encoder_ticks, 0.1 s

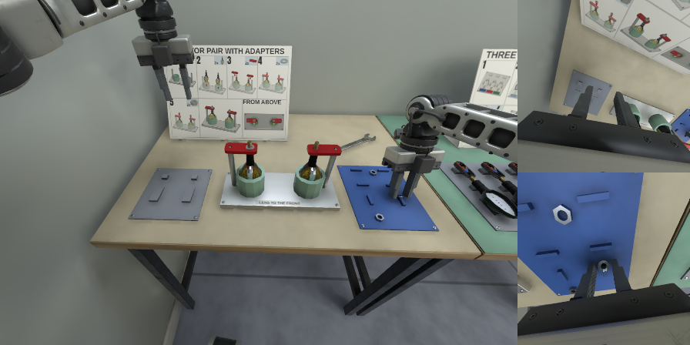R joints 83 35 -94 58 -87 98 10, 510 -303 21, -30 -7 -95, 22 -98 0, 28. L joints 107 29 -100 47 102 -99 -146, 586 284 212, 0 0 -100, 29 -96 0, 39. Torso joints 345. Base. Head 8 44. Camera 121 12 422, 71 10 -70, 14 -99 0
2997,2450,975,2703,1054,3162,2157,28,3261,2379,913,2578,3207,923,385,39,345,0,0,2048,2142,2549

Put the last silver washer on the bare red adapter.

2995,2450,975,2702,1054,3159,2157,28,3261,2379,912,2578,3207,923,385,39,345,0,0,2048,2141,2549
